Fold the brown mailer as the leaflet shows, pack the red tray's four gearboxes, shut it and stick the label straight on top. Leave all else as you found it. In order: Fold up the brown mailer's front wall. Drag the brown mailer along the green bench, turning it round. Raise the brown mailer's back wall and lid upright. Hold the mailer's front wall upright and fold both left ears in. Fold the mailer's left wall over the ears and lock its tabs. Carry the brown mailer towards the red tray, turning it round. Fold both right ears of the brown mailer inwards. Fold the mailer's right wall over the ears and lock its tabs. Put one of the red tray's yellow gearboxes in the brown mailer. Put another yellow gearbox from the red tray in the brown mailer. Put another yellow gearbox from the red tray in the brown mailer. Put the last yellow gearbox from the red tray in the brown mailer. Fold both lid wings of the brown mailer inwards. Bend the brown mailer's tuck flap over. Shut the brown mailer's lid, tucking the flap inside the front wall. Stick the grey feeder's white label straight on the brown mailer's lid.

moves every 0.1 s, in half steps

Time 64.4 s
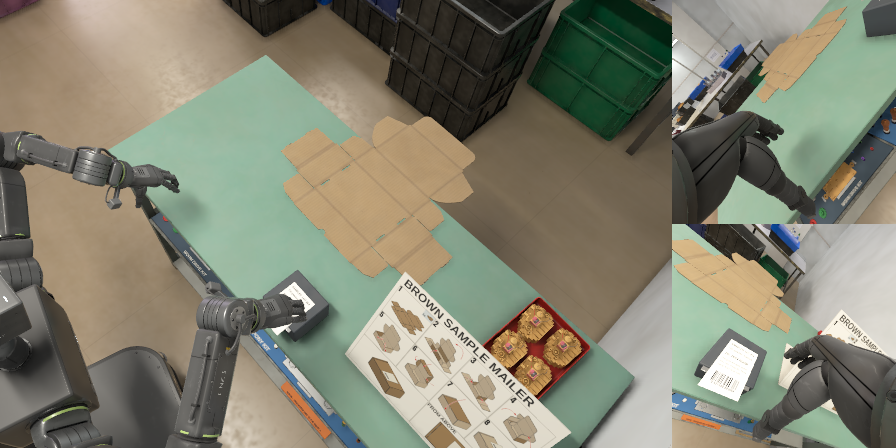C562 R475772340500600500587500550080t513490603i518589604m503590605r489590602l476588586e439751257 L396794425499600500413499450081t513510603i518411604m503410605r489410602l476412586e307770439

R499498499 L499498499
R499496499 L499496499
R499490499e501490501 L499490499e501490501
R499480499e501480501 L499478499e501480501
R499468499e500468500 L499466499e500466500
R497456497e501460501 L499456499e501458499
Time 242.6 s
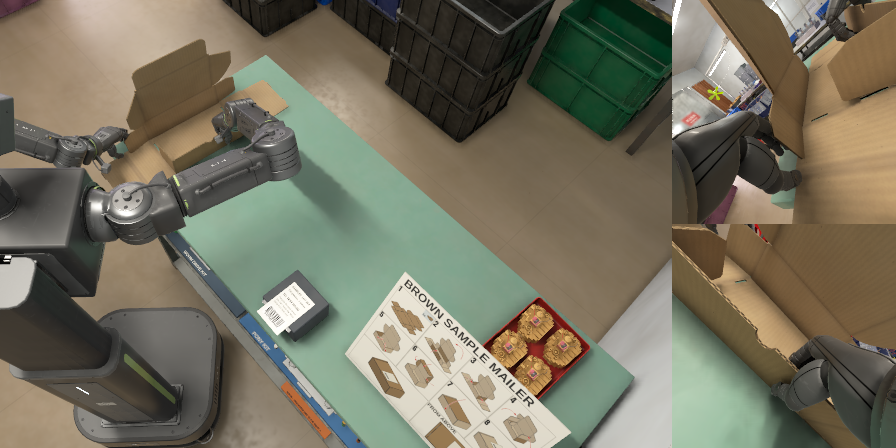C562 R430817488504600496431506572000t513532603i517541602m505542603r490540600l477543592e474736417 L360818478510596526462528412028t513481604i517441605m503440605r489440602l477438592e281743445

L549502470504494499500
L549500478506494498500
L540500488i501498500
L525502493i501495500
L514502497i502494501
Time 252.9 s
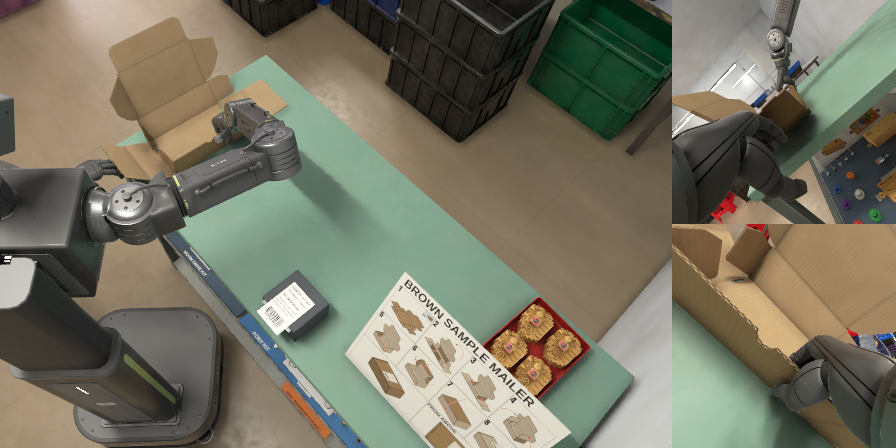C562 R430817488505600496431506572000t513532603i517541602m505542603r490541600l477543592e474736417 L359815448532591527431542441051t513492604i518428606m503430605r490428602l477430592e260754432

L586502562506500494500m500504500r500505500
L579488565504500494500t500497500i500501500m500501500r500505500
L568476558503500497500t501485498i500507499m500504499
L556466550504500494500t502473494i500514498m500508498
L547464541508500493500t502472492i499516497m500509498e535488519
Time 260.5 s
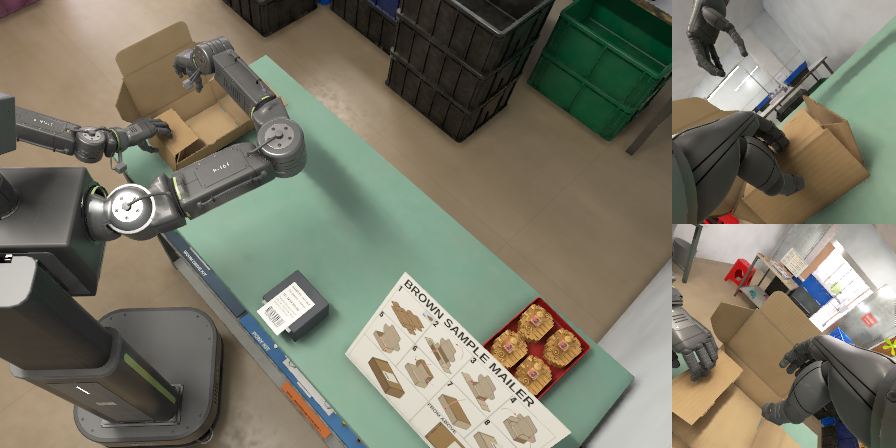C562 R413760492489599511429485568049t512508604i518570605m503570605r490571602l477573592e478722410 L389804474532590530432544441041t512487605i518434605m503434605r489434602l477432592e290745447

R431426568512496515500
R430434576514496514500
R431438578513498512500e447474570
R431440578513498512500e444476567
R432464576514498514500e443490565
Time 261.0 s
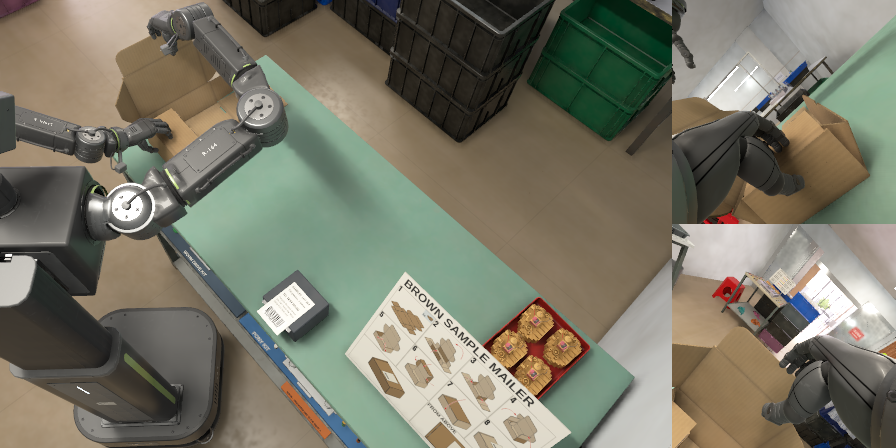C562 R398745509479596518429472565049t512508604i518570605m503570605r490571602l477573592e468717424 L389804474532590530432544441041t512487605i518434605m503434605r489434602l477432592e290745447

R438510569514496514500e450512556
R454560555514498514500e469540539
R476598532514498514500e487560524
R499594503512498510500
R523562475
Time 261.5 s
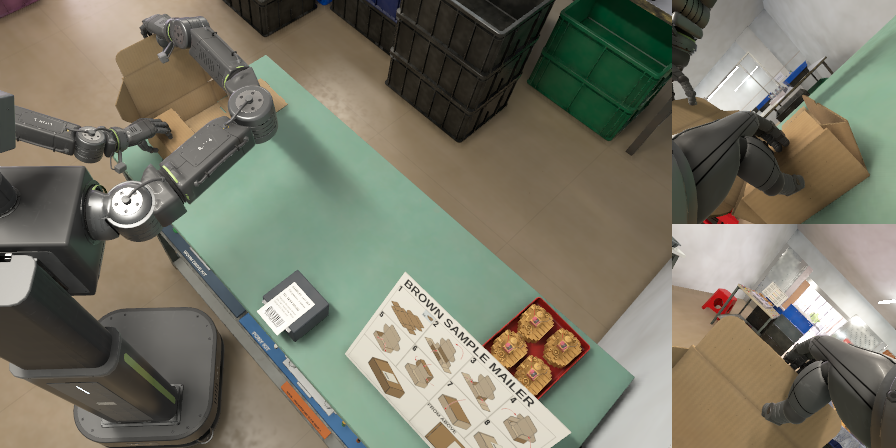C562 R391758517469592526431460560049t512508604i518570605m503570605r490571602l477573592e462724432 L389804474532590530432544441041t512487605i518434605m504434605r489434602l477432592e290745447

R537526457
R544506450
R543502448 Lm500505501
R543502448l500500499
R543504448
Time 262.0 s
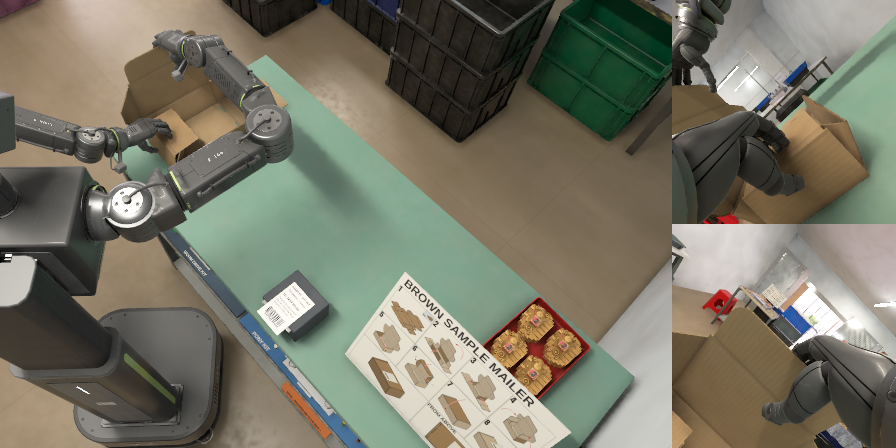C562 R400760507469591528431459559049t512508604i518570605m503570605r490571602l477573592e471727422 L389804474532590530432544441041t512487605i518434605m503434605r489434602l477432592e290745447

R544506450
R544508450i499500500 Lm501505500
R544510450
R543510448l500499501
R543508448
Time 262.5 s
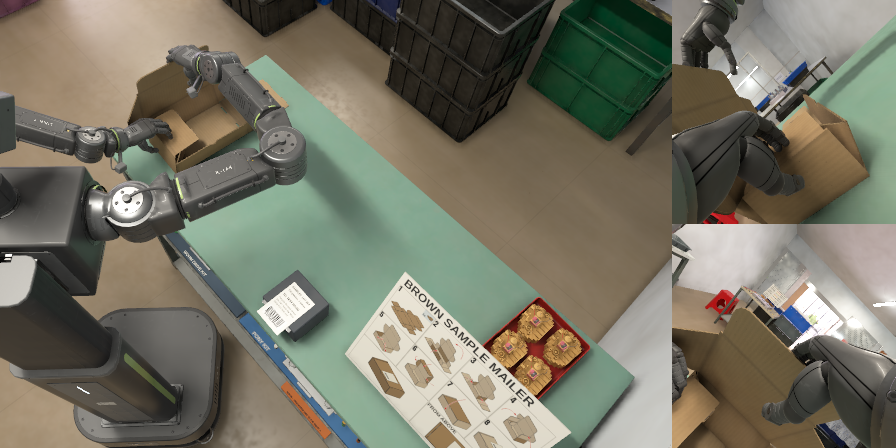C562 R409762496469591528431459559050t512508604i517572605m503571605r490571602l477573592e479729410 L390804474532590530432544441041t512487605i518434605m504433605r489434602l477432592e290745447

R534506458 Lm500506500
R518504474
Ri501497501
hold
Ri501496500
Lm500507500
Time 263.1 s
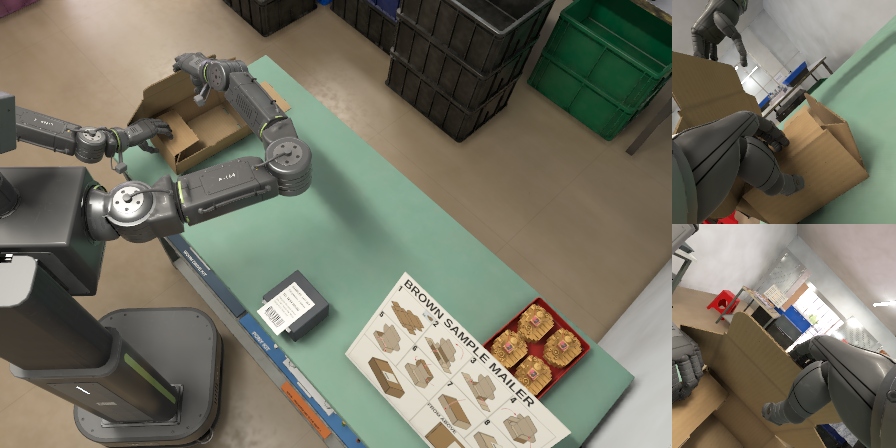C562 R413763492469591527431459560050t512508604i518572606m503571605r490571602l477572592e481730404 L390804474532590530432544441041t512487605i518434605m504433605r489434602l477432592e290745447

hold
Ri500497500
L494510496
L487510492
L481510488m500508500
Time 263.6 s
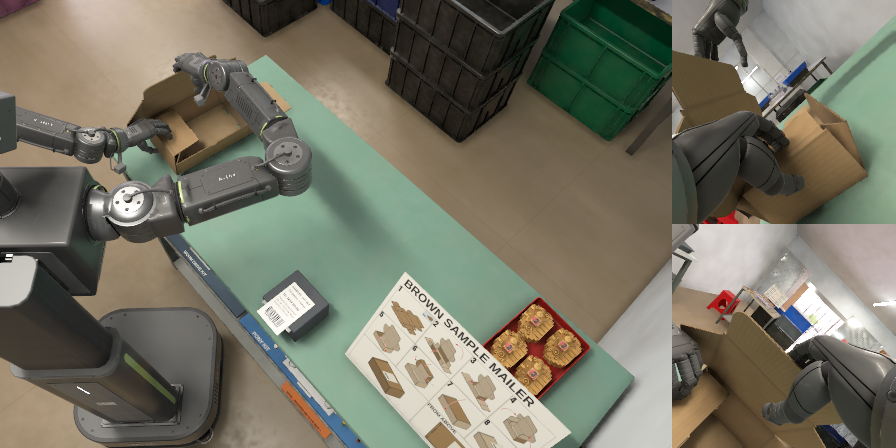C562 R413763492469591527431459559050t512508604i518570605m503571605r490571602l477572592e481730404 L389804473532590529432544441042t512487605i518434605m504432606r489434602l477432592e290745447

L477508485
L480510486
L486510490m500511499
Lm500512498
Lm500513498
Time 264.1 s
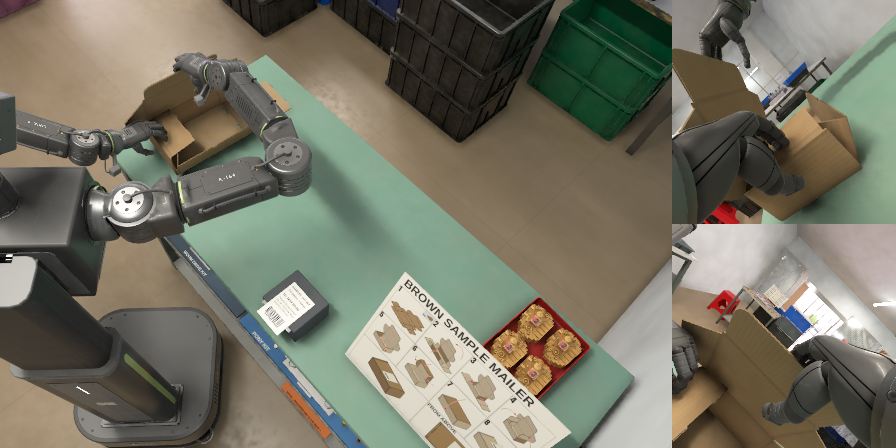C562 R413763492469591527431459559049t512508604i518570606m503571605r490571602l477572592e481730404 L387803471532590530432544441042t512487605i518434605m504430606r489434602l477432592e287745446

Lm500514498
Lm500514497
Ri500499500 Lm500515497
Lm500516497
R493498505i500500499 Lm500515497
R485494516
R478490527 Li500501500m500515497
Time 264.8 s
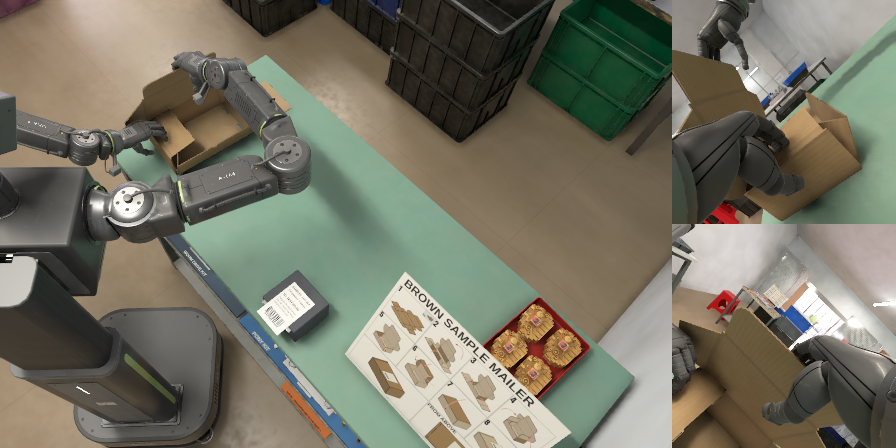C562 R412762493469591527431459559049t512508604i518570605m503571605r490571602l477572592e481730405 L387803471532590530432544441041t512487605i518434605m503434605r489434602l477432592e287745446

R472488535e482490538
R471488536i500500501e481490541
R471490536i500501501e477486542 Lm500514498
R475472530
R481442524
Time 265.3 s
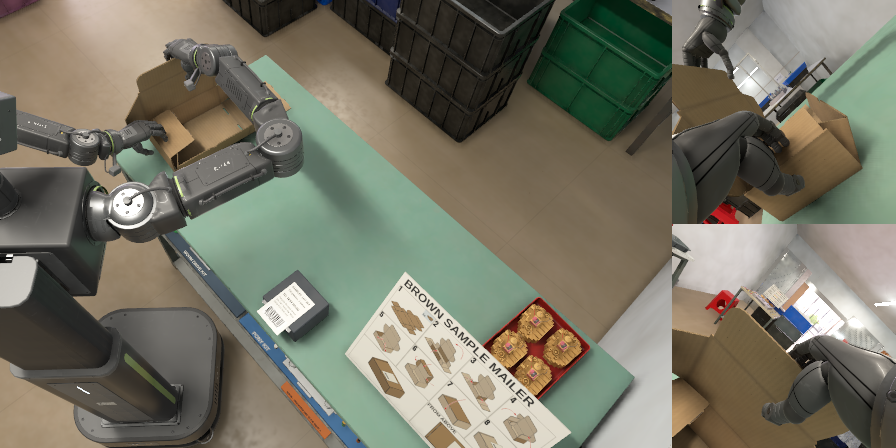C562 R406759501469591527431459559050t512508604i518571606m503571605r490571602l477572592e477727414 L387803471533590530432544441040t512487605i518435605m503435605r489434602l477432592e287745446

R501422508
R529426485 Lm501512498
R555452463 Li500499500
R573478448
R581498441
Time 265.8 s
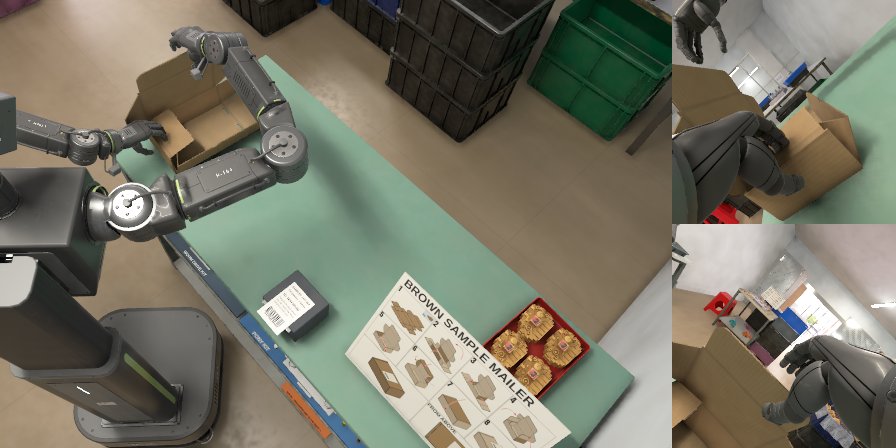C562 R415747496469591527431459559050t512508604i518571606m503571605r490571602l477572592e479725408 L387803472532590530432544441040t512487605i518434605m504435605r489434602l477432592e287745446

R584508438 Lm500511499
R571532444497500499500t500505501i500495500m500495500r500495500l500496500
R550570461494502494500
R530604476488502490500t500501500i500499500m500499500
R521622486486502486500t501511498i500496499m500498499 Lm500511499
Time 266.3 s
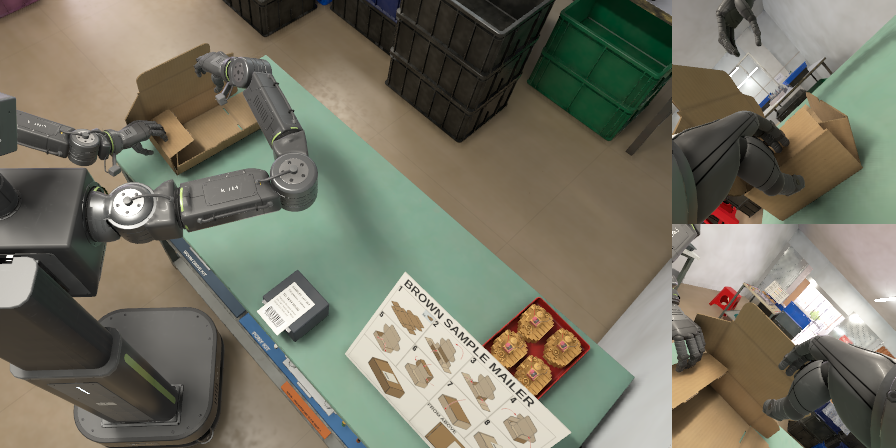C562 R428760487473593524430463562042t513512605i518567606m503567605r490567602l477568592e484730395 L387803471532590530432544441040t512487605i518434605m503435605r489434602l477432592e286745446

R519624487486502486500t500501500i500499500m500499500 Lm500510499
R519624487488502485500t500508499i500494499m500496499l500499500e501510504
R518622485488504485500t500496500i500501500m500500501e497510510
R518624485488504485500i500501500e497510514
R519622482488504485500t500495501e495514517
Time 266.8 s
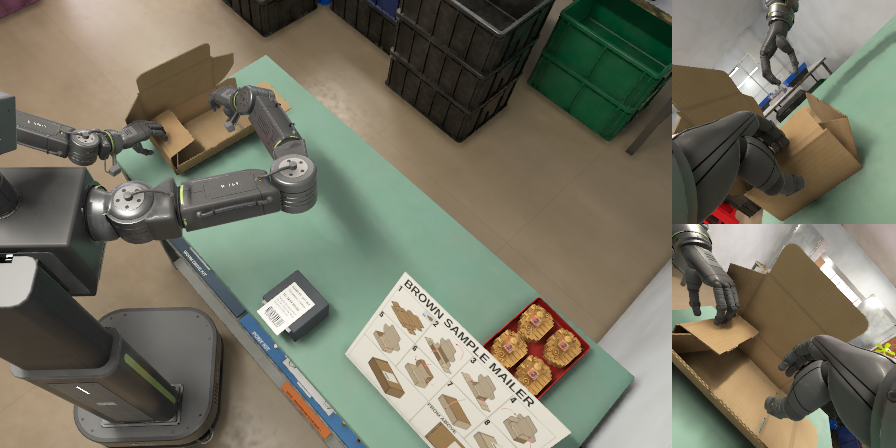C562 R432785484482597517429475566037t513515604i518565605m503565606r490567602l477568592e484732396 L387803471532590530432544441040t512487605i518434605m503435605r489434602l477432592e287745446

R520622480490502489500
R515610484493502492500t500504500i500495500m500494499r500495500l500497500 Lm501510499
R503594497t500506500
R491576510m500494500r500495500l500497500 Lm501509499
R486564516t500504500i500496500m500495500r500496500l500497500 Lm500509499
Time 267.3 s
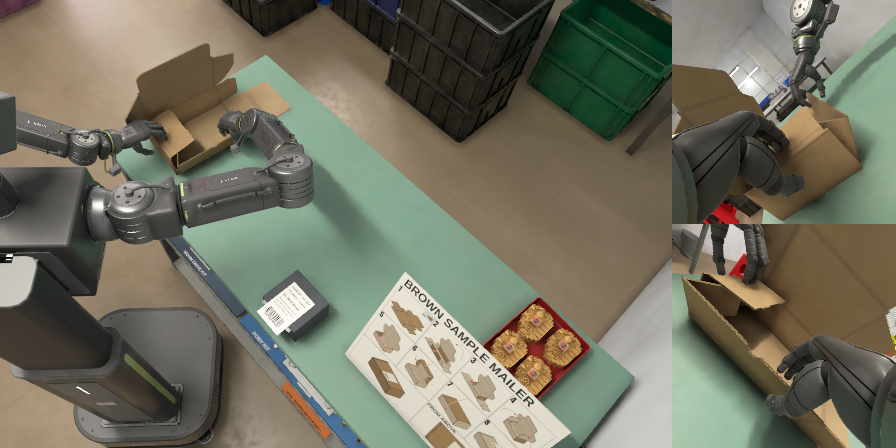C562 R435808482487598512428482568030t513518604i518561605m503560605r490562602l477565592e482737401 L387803472532590530432544441040t512487605i518434605m504435605r489434602l477432592e287745446

R486548514499500496500t500504500i500496500m500495500r500496500l500497500
R487530511495500493500t500504500i500496500m500495500r500496500l500496500
R489516510492500490500t500504500i500496500m500495500r500496500l500496500
R491508510490500489500t500504500i500496500m500495500r500496500l500496500
R491508510490500489500t500504500i500496500m500495500r500496500l500495500e486488533
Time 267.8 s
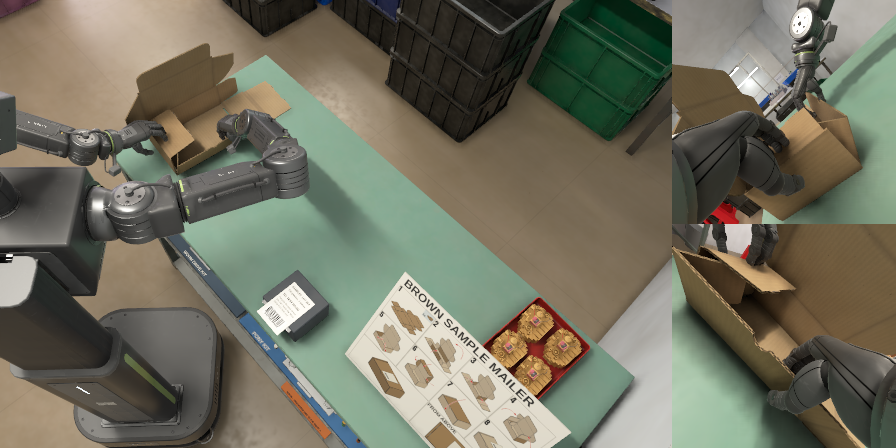C562 R432815485492599507428490568016t513524605i518554605m503552605r490555602l477558592e479739408 L387803472532590530432544441040t512487605i518434605m503435605r489434602l477432592e287745446

R490508508490500489500t500504500i500496500m500495500r500496500l500495500
R490510508490500489500t500505500i500496500m500495500r500496500l500494500 Lm500509500
R491510505489500487500t500503500i500495500m500495500r500496500l500494500
R493512505489500487500t500499500i500495500m500495500r500496500l500494500 L497510497
R494512506489500487500i500495500m500496500r500496500l500494500 L497506497
